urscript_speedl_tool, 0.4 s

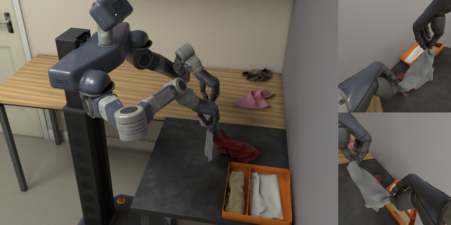R 147 866 1282, 12 99 11, 98 -14 15, 0, tips 15 40 123, 21 54 126, 3 52 124, -13 47 122, -28 49 109. L 168 866 1454, 8 99 -14, -87 14 47, 0, tips 15 -36 125, 21 -50 125, 4 -48 126, -12 -47 122, -28 -49 109. Base. Camera 1129, -1 54 84, 100 1 0

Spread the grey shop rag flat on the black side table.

speedl(in_tool([0.020, 0.038, 0.008, 0.00, 0.00, 0.00]), a=5) # right
rq_move(255) # right
set_thumb([0.000, 0.000, 0.000]) # right
set_index([0.000, 0.000, 0.000]) # right
set_middle([0.000, 0.000, 0.000]) # right
set_ring([0.000, 0.000, 0.000]) # right
set_little([0.000, 0.000, 0.000]) # right
speedl(in_tool([-0.042, -0.020, 0.001, 0.00, 0.00, 0.00]), a=5) # left
rq_move(255) # left
set_thumb([0.000, 0.000, 0.000]) # left
set_index([0.000, 0.000, 0.000]) # left
set_middle([0.000, 0.000, 0.000]) # left
set_ring([0.000, 0.000, 0.000]) # left
set_little([0.000, 0.000, 0.000]) # left
set_base([0.000, 0.000, 0.000])
